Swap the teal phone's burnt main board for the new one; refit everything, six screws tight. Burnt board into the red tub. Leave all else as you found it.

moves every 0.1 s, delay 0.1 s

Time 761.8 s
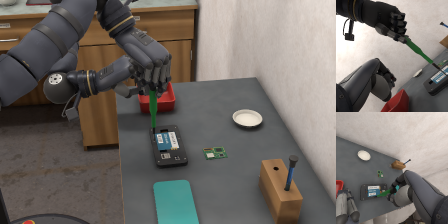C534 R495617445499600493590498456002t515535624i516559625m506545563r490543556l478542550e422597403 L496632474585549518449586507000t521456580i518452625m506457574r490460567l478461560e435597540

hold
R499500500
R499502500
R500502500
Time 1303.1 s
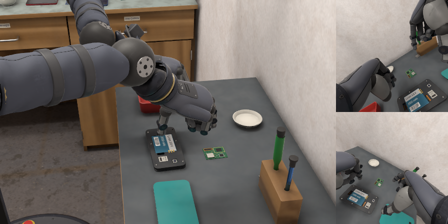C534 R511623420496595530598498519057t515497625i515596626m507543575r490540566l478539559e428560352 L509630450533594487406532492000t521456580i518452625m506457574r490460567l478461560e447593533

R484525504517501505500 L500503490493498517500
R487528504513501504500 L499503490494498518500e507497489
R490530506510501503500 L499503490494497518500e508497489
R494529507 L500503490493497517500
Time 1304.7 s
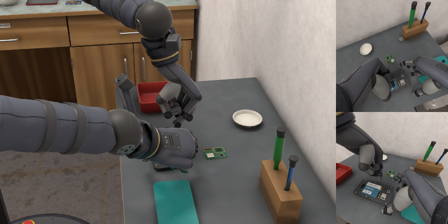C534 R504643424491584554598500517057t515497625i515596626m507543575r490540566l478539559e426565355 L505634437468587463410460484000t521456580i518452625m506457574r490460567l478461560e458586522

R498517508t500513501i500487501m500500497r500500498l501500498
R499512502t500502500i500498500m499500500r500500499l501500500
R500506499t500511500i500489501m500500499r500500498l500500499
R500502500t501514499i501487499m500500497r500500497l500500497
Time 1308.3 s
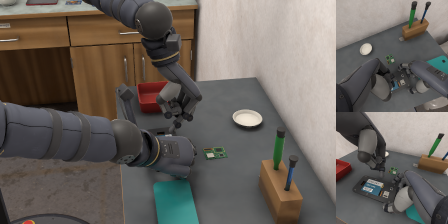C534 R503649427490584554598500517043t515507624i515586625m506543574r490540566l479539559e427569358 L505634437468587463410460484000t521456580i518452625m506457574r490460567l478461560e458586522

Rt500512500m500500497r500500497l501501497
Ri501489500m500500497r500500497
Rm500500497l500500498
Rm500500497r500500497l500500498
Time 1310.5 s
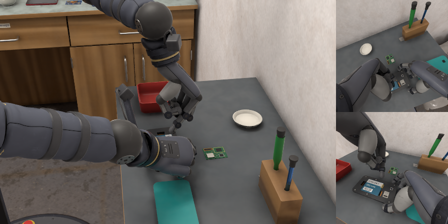C534 R504649427491584554598500517046t516504624i515588625m506543564r490541558l478541552e427569358 L505634437468587463410460484000t521456580i518452625m506457574r490460567l478461560e458586522

Rt499500500
hold
hold
Rt499505500i500495500m500500510r500499508l501498507
hold
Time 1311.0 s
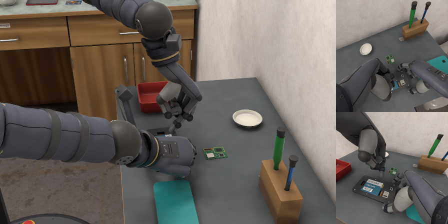C534 R504649427491584554598499517046t516505624i515588625m506543566r490541559l478541554e427569358 L505634437468587463410460484000t521456580i518452625m506457574r490460567l478461560e458586522

Ri500495500
Rt499502500i500499500
Rt499507500i500494500m500500499r500500499l500500499
Rt499511500i501490500m500500497r500500497l500500497
R500501501
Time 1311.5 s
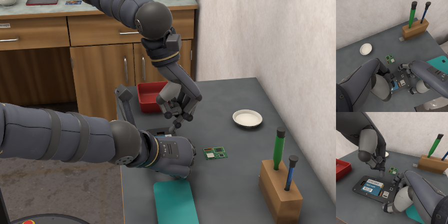C534 R503649427491584554598499517044t517505624i515585625m506543574r490540565l479539559e427569358 L505634437468587463410460484000t521456580i518452625m506457574r490460567l478461560e458586522

Rt499512500i501489500m500500497r500500497l501500497
Rm500500497r500500497l501501498
Rm500500497l501501498
Rm500500497r500500497l500500498
hold
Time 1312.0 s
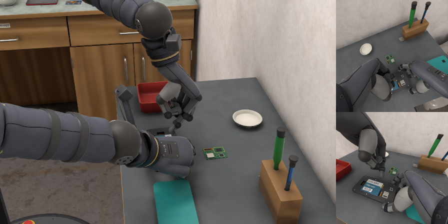C534 R503649427491584554598499517043t517506624i515584626m506544568r491540560l479540554e427569358 L505634437468587463410460484000t521456580i518452625m506457574r490460567l478461560e458586522

Rm500500497r500500497l500500498
hold
Rm500500497r499501498l500501498
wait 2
Rm500501498r500501499l500501499 L501507495e505496498
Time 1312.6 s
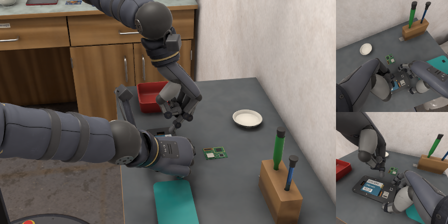C534 R503649427491584554598499517043t517506624i515584626m506544564r490541557l479541552e427569358 L505634437468587463410460484000t521456580i518452625m506457574r490460567l478461560e458586522

L502514490e510492494
L504516488e511491492
Rr500502499 L503516488e510491492
L502514491e508493493
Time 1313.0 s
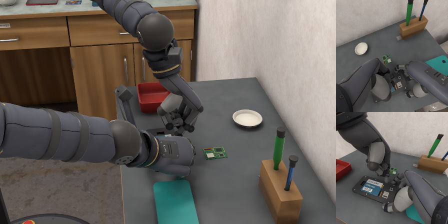C534 R503649427491584554598499517044t517506624i515584626m506545563r490541556l478541551e427569358 L506640432467587463410459484000t521456580i518452625m506457574r490460567l478461560e461584519

L501512494e505495494
L501510496e504496495
L501509496e503496495
L501505498
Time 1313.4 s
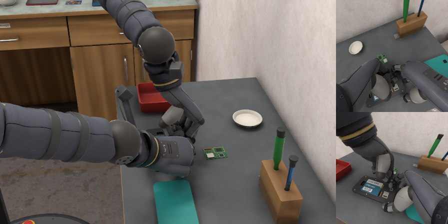C534 R503649427491584554598499517043t517506624i515584626m506545563r490543556l478542551e427569358 L506645430467587463410459484000t521456580i518452625m506457574r490460567l478461560e464581516

hold
L500500500
hold
L500501500
L500502500
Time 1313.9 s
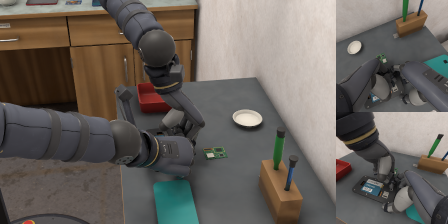C534 R503649427491584554598499517043t517506624i515584626m506545563r490543556l478542551e427569358 L506646429468587463410460484000t521456580i518452625m506457574r490460567l478461560e464581516

L499504500e504497501
L499505500e506496501
L501504500e505496501
Li499499500
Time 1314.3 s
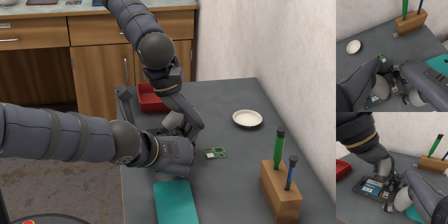C534 R503649427491584554598499517043t517506624i515584626m506545563r490543556l478542551e427569358 L506647429468587463410460484000t521456580i518454624m506457574r490460567l478461560e466580516

hold
L499502500i499497501
Li499497501
Rt499515499i500488499
Rt500526498i501477497m500500502r500500501l500500501 Li499496501
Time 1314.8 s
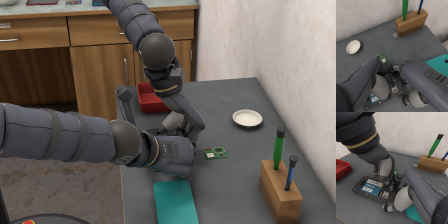C534 R503649427491584554598499517043t516506624i515584626m506545563r490543556l478542551e427569358 L507647429468587463410460484000t521456580i518454624m506457574r490460567l478461560e466579516

Rt502538494i503466493m500500501 Li499495501
Rt502538493
Rt502538493i504466492r499500500 Li499494502
Rm500501499l500500499 Li498492503
Rt501537493i503465492r500500499 Li499496502
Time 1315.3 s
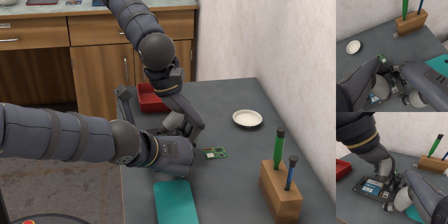C534 R503649427491584554598499517042t517507624i515584626m506545564r490543557l478542552e427569358 L507647429468587463410460484000t521456580i517453624m506457574r490460567l478461560e466579516

Li499494502
Li499496501
hold
R500501500
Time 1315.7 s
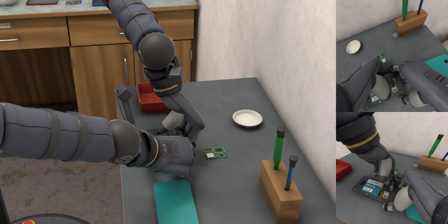C534 R503649427491584554598499517042t516507625i514583625m506545563r490543556l478542551e427569358 L506647429468587463410460484000t521456580i517454624m506457574r490460567l478461560e466579516

R500500500 L500504500e503498500
Le503497500
R501499500
hold
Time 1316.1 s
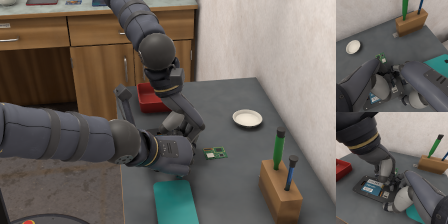C534 R503649427491584553598499517042t516507625i514583625m506545563r490543556l478542551e427569358 L507647429468587463410460484000t521456580i518455623m506457574r490460567l478461560e467578516

hold
hold
Li498493502
hold
R502499500 Li498492502
